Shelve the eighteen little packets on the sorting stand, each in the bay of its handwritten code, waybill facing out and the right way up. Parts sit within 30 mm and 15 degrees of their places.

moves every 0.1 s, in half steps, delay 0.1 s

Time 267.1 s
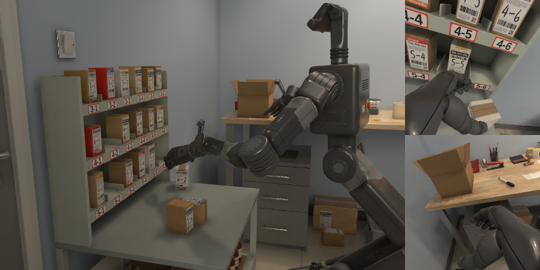C511 R589568753434564539551500586075t515502624i521592625m504592625r487592622l473590609e673580712 L477599626501560580600500499075t515499625i521409625m504409625r487408621l472407608e542568520

hold
hold
hold
L503498501
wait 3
L500522513
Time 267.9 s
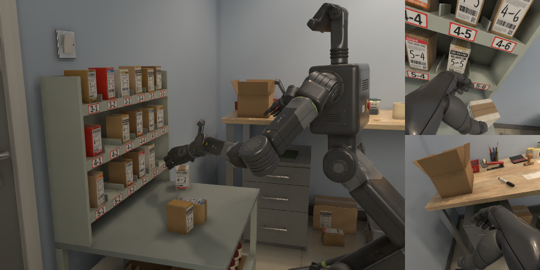C511 R589568753434564539551500586075t515502624i521592625m504592625r487592622l473590609e673580712 L477599626501560580600500499075t515499625i521409625m504409625r487408621l472407608e542568520

L500544523
L502562531
L500560532
L502556529
L502546525
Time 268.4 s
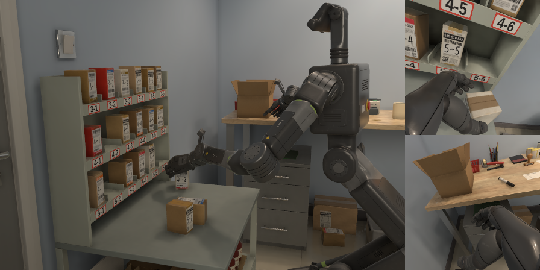C511 R589568753434564539551500586075t515502624i521592625m504592625r487592622l473590609e673580712 L477611632501560580600500499075t515499625i521409625m504409625r487408621l472407608e544575527

L501536516
L500526513
L500512506
L501504502
hold
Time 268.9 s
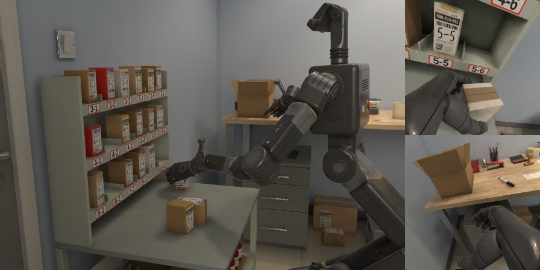C511 R589568753434564539551500586075t515502624i521592625m504592625r487592622l473590609e673580712 L477618636501560580600500499075t515499625i521409625m504409625r487408621l472407608e545580533

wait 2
Lt500496500i500505500m500505500r501505500l500509502
hold
Lm500505500r500505500
Lt500496500i500505500m500505500r500505500l500504500
Lt500496500i500505500m500505500r500505500l500504500
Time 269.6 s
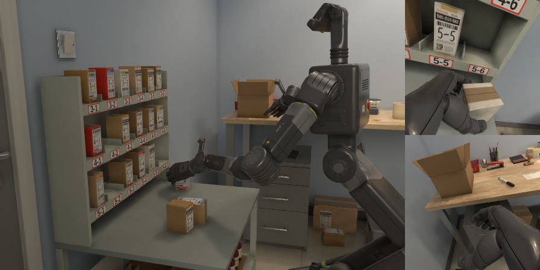C511 R589568753434564539551500586075t515502624i521592625m504592625r487592622l473590609e673580712 L477618636501560580600500499066t515495625i521414625m504414625r488413621l472415610e545580533

Li500505500m500505500r500505500
Lt500496500i500505500m500505500r500505500l500503500
Lt500496500i500505500m500505500r500505500l500503500
Lt500496500i500505500m500505500r500505500l500503500
Lt500501500i500501500m500505500r500505500l500503500
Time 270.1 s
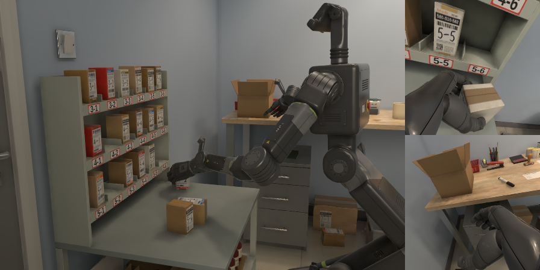C511 R589568753434564539551500586075t515502624i521592625m504592625r487592622l473590609e673580712 L477618636501560580600500499054t515490625i521421626m504421625r488421621l472421610e545580533

Lt500497500i500501500m501500500r500505500l500503500
Lt500490499i500503499m500500499r500503500
Lt501483498i500507499m500501499r500501500
Lm500503499r500502500
L499486496499498498500t500485498i500509499m500505499r500503499l500502500
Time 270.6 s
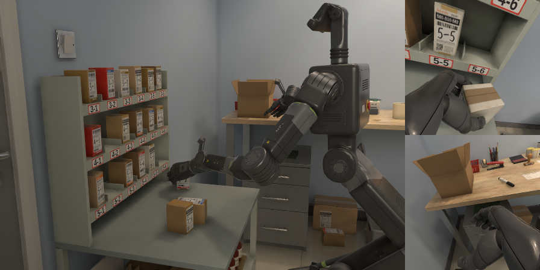C511 R589568753434564539551500586075t515502624i521592625m504592625r487592622l473590609e673580712 L477618636501560580600500499051t516488624i521422625m504422625r487423622l472424610e545580533

L497462492499494498500r500504499
L493436475500484500500i500510499e503492478
L487424450499472498500i500509499
L479420425499466498500t499485499
L475424414499462498500
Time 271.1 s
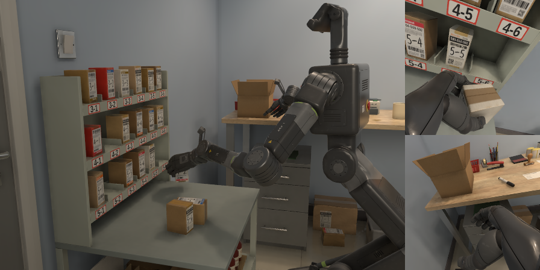C511 R589568753434564539551500586075t515502624i521592625m504592625r487592622l473590609e673581712 L475606629491561579599499512050t516488624i521423625m504423625r487424621l472426610e546579529

L475428407499462498500
L475432407499462498500e508478461
L473430403497462499500e503472461
L474432405497462499500e501474466
L476434405500460500500e500474470
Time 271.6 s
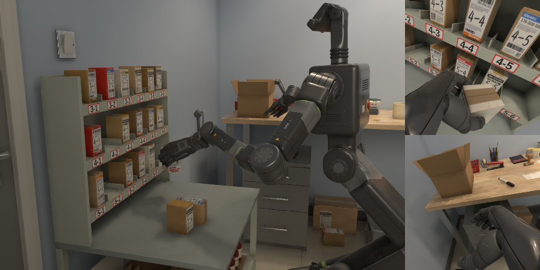C511 R589568753434564539551500586075t515502624i521592625m504592625r487592622l473590609e673580712 L467589605467562571590498544050t515488625i521423625m504423625r487424621l472426610e549574519

L475436403500460500500
L476436405498460501500
L476436405498460501500
L473436403498458501500e490472484
L472438406500458500500e485470488
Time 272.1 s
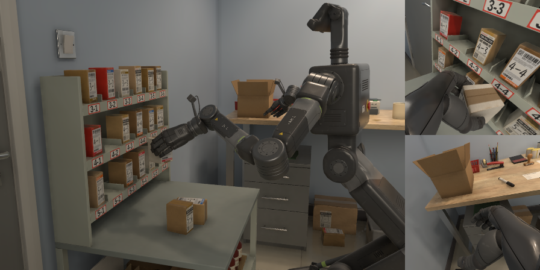C511 R589568753434564539551500586075t515502624i521592625m504592625r487592622l473590609e673580712 L461573581444562555570499572050t515488625i521423625m504423625r487424621l472426610e549568512

L472436406500458500500
L470438407498458501500
L468440407499460503500
L463442411499460503500e477476506
L461446418501464502500e474476509
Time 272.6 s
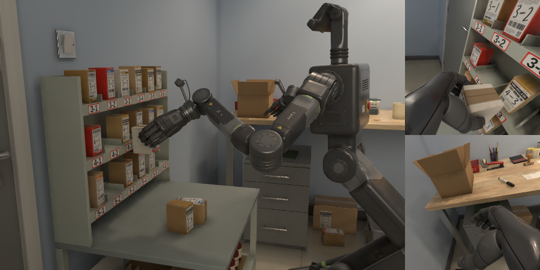C511 R589568753434564539551500586075t515502624i521592625m504592625r487592622l473590609e673580712 L453560559429562535544499590050t515488625i521423625m504423625r487424621l472426610e545562511

L463458436501470502500e475480513
L474474460501480502500
L487486481
hold
L503498501
